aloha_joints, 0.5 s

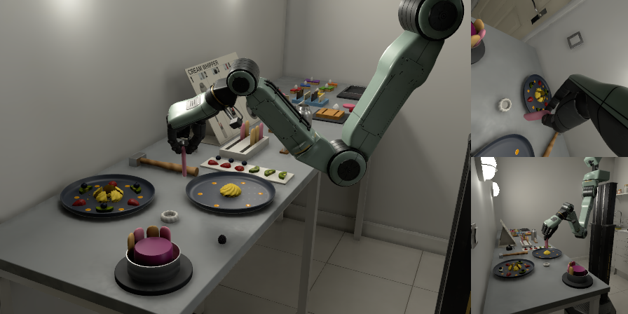R joints -30 20 117 -23 -93 -14, 618 201 189, 25 -36 -90, 90 43 7, 0, tips 19 44 149, 22 69 150, 8 53 78, -14 50 69. Torso joints 731. Base. Camera 35 1364 672, 33 -87 -36, -93 -37 3
[-0.516, 0.341, 2.041, -0.398, -1.627, -0.249, 0.00, 0.019, 0.044, 0.149, 0.022, 0.069, 0.150, 0.008, 0.053, 0.078, -0.014, 0.050, 0.069, 0.731, 0.000, 0.000, 0.000]

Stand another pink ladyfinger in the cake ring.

[-0.708, 0.426, 1.886, -0.429, -1.574, -0.179, 0.00, 0.020, 0.052, 0.147, 0.023, 0.062, 0.148, 0.008, 0.053, 0.078, -0.014, 0.050, 0.069, 0.731, 0.000, 0.000, 0.000]
